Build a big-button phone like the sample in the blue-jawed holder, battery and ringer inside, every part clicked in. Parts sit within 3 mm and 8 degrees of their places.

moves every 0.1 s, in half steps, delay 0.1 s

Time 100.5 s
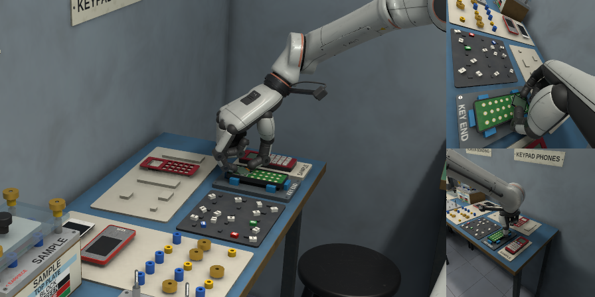C523 R519670627498600499410497456011t524544656i524591658m509562605r486557593l470555584e609560577

Rt501502498i501496497m500499495r500500496l501500496
Rl501501496
R502496499t500504498m500500495r500500496l501501496
R502492499m500500495r500501496l501501496
R502490499498508501500r500501496
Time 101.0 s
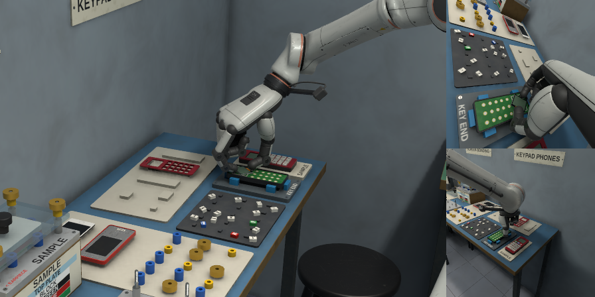C523 R519670627498600499410497456011t525543655i525590656m509561600r486557589l470556580e609561577

R503492500497520503500t500504499m500500496r500501496l500501497
R503494500497534503500m500501496r500501496l500501497
R503496500494546502500
R504498499494552502500
R504498499494552502500m500501498r500502498l500501499
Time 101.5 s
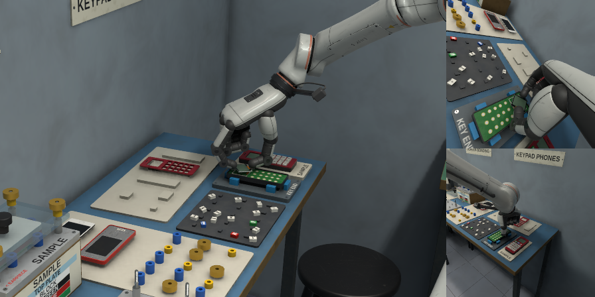C523 R519669627496600495401495484011t524543655i525591656m509562593r486558583l469558575e614556571

R503496497495554504500
R503498497495554504500
R504498499495550504500
R504500499497544503500
R503498497498526501500
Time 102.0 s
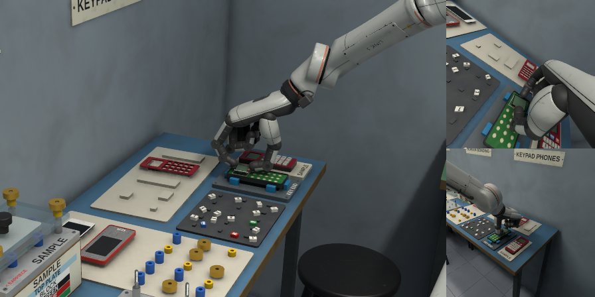C523 R519669627490599492405493529012t524543655i525591656m509563591r486560581l469559574e619552564

R502498499
hold
hold
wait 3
R500498497
hold
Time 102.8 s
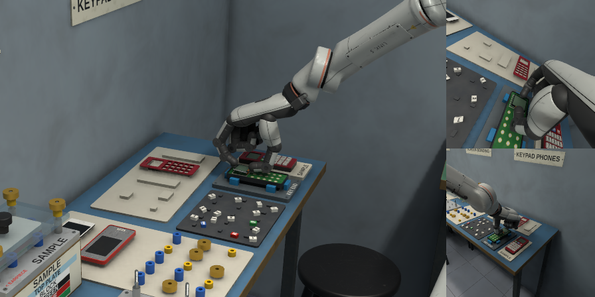C523 R519669626489599493409493540012t524543655i525591656m509563591r486560581l469559574e620551561

hold
hold
R500500500499502496500
R498502501498504491500
R498504501499502493500
R501502502
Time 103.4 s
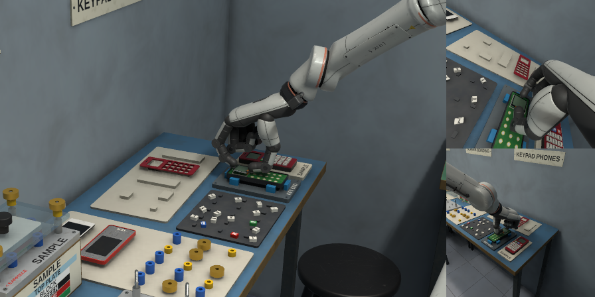C523 R519669626492599492409496541012t524543655i525591656m509563591r486560581l469559574e619552562

hold
R504500499
hold
R503498500
hold
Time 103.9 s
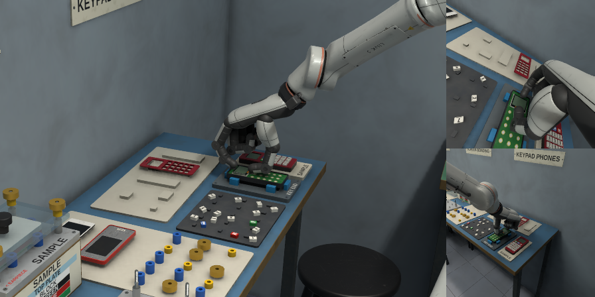C523 R519670626494600492409497541012t524544655i525591656m509563591r486560581l469559574e619552562

hold
R502498499500498500500
R500498500500496500500
hold
hold
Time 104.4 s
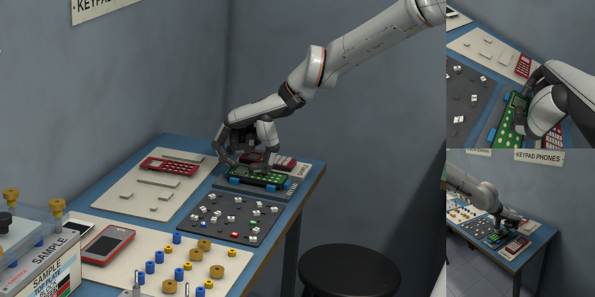C523 R519670627494600492408497540012t524543655i525591656m509563591r486560581l469559574e619552562

hold
hold
hold
R503498497
hold
hold
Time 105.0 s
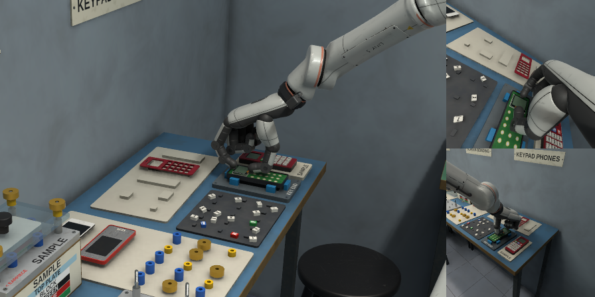C523 R519670627494600492408497540012t524543655i525591656m509563591r486560581l469559574e619552562

R503500500
hold
Rt500503499i500497499
R502498499t500501500i500499500
Rt500499500i500501500
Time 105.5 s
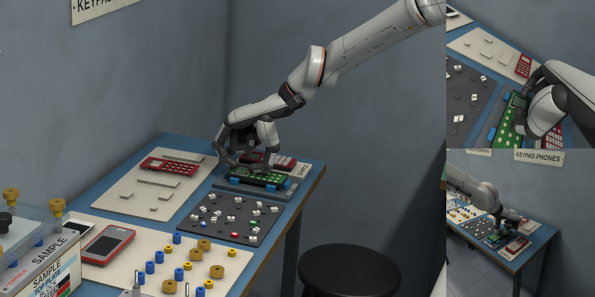C523 R520670627494600492408497540012t524544655i525591656m509563591r486560581l469559574e619552562

Rt500498500
Rt500497500i500502500
Rm500499505r500498503l500499502
Rm500500508r500498506
Rm500499510r500499505l501497505
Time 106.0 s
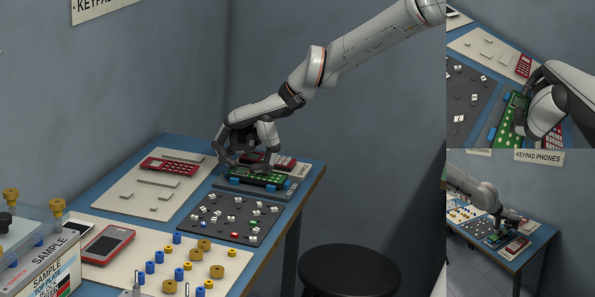C523 R520670627494600492408497540015t524541655i525593657m509563592r486559582l469559574e619552562

R502496499m499500508r500499503l501498505
R502494499m499499506r500500503l500499503
R501492502t500503500i500497500m500500504r500499507l501500506
R501494502503500500500t500505500i500495500m500500502
R501496504504498499500i500495500
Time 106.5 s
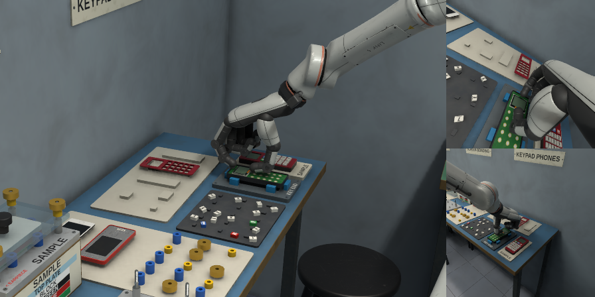C523 R519669627494600493408497540013t524542655i525592657m509561605r486557592l470556583e619552562

R501498504507498499500t500503500i500495500l500500501
R501498504507498499500i500495500
R502498499507496499500t500502500
R502498499507496499500t500503500
R500500497506498500500t500500499i500498499
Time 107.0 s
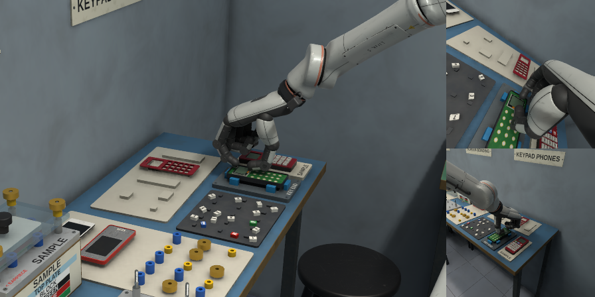C523 R519669628495600498407496537006t524546655i525586657m509562605r486557594l470556585e619552561

R500500497506498500500t501502498i501495498m500500498r500501498l500500498
R502502499t500499500i500499500m500500501r499500500l501500500
R502504499t500502500i500497499m500500499r500500499l500500499
R502508499t500501501i500501501m500501502r500500501l500500501
R502510499i500501500
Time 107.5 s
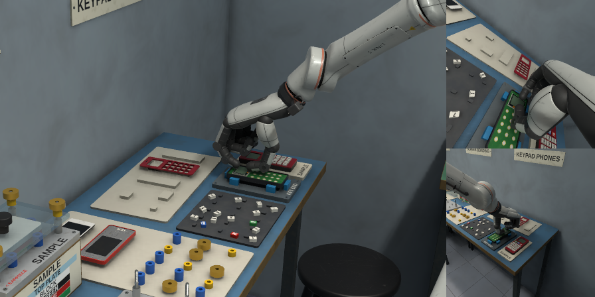C523 R519670628495600502407495536003t524548654i525583656m509561605r486557593l470556584e619551561

R503514500t500501501
R502516499
R502518499t500501501
R502520499t500501500i500500501m500500499
Rt500504499i500497499m500500496r500500497l501500497
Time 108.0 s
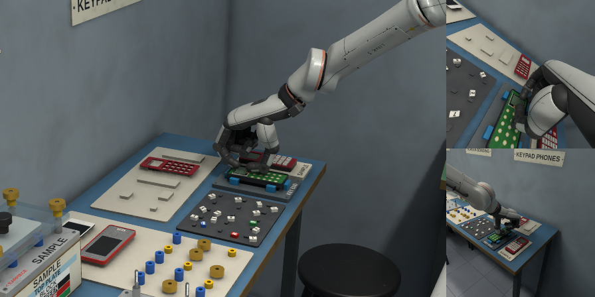C523 R519670628494600502407494536002t524549654i526584655m509562606r486557594l469556585e619552561

Rt500505499i500496499m500500497
R502508499t500503500i500498500
R500498500t500500502i499503502m500500502r500500501l500500501
R498490501t500496502i499505502m500500503r500500503l500500503
R500488500t500496502i499506502
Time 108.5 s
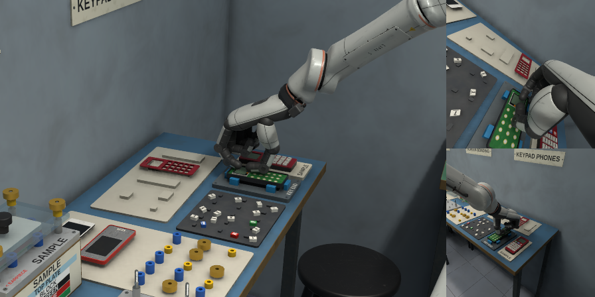C523 R520670628495600502407495536000t525551653i526582655m509562604r486557592l470556583e619552561

R502490499
Ri500501501
hold
hold
R502504499t500502500i500499500
R502508499t500505499i500497499m500500498r500500498l500500498
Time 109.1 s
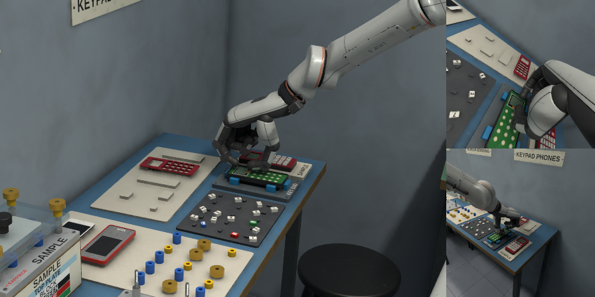C523 R520669628495600502407495536006t524547655i525586657m509562605r486557594l470556585e620551560

R502512499t500502499i500498499m499500500r499500500l500500499
R500512500t500503499i500496498m500500498r500500498l500500498
R502518499t501504499i501495498m500500495r500500496l501501496
R502522499t501505499i501495498
R502524499m500500495r500500496l501501496
